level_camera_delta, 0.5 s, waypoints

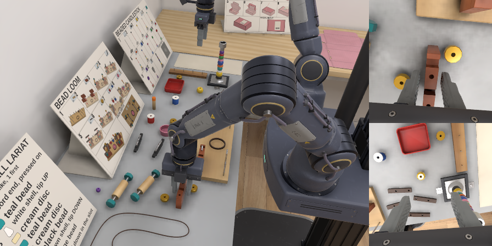R 96 582 1295, 0 100 0, 29 0 96, 60. L 24 776 669, 0 100 0, 98 0 -18, 31. Base. Camera 813, 3 62 79, 100 -4 0

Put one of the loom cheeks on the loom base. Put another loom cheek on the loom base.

R500500500 L500494500500500500469 B500500500
